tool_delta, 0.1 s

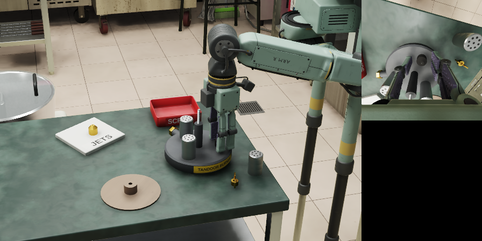R 96 750 1242, 0 100 0, 44 0 -90, 46. Base. Camera 803, 0 49 87, 100 0 0

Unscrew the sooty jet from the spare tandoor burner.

R500500500500500500460
